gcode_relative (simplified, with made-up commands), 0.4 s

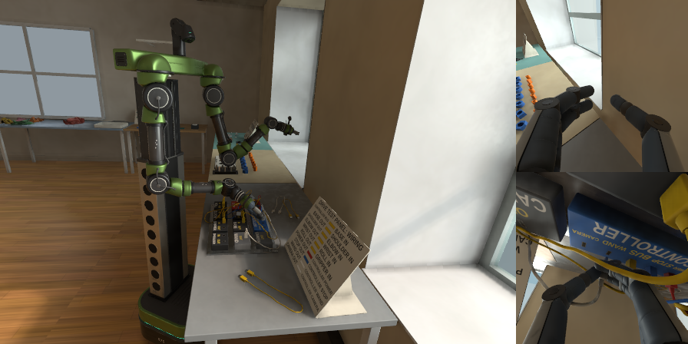R 482 44 75, 56 38 -73, -75 61 -26, 0, tips 0 -10 144, 12 -1 144, -12 12 146. L 468 635 432, 15 93 -34, 98 -19 -9, 23, tips 0 21 145, 12 -20 146, -12 -20 146. Base. Camera 896 -1112 738, -34 88 -32, 93 37 5

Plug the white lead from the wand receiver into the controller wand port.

T1 G91 G1 X1.3 Y1.9 Z-1.1 A-0.1 B1.5 C1.7 S0.0
T2 G91 G1 X0.0 Y0.0 Z0.0 A0.0 B0.0 C0.0 S23.6
